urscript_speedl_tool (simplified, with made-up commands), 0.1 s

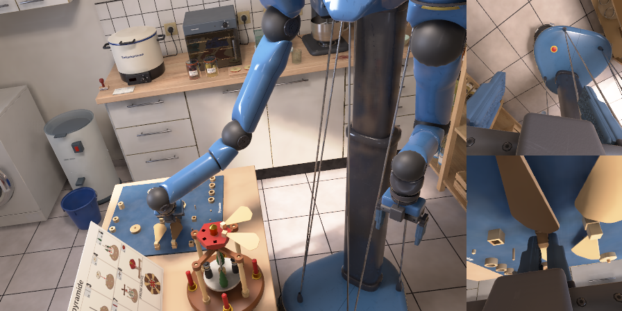R -345 965 1041, 1 84 54, -100 0 1, 12. L 339 833 746, 0 100 0, -76 0 65, 94. Base. Camera 1008, -8 57 82, 99 14 0

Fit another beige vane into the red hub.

right: speedl(in_tool([-0.034, -0.007, -0.069, 0.00, 0.00, 0.00]), a=5)
right: rq_move(255)
left: speedl(in_tool([0.000, 0.000, 0.000, 0.00, 0.00, 0.00]), a=5)
left: rq_move(0)
set_base([0.000, 0.000, 0.00])
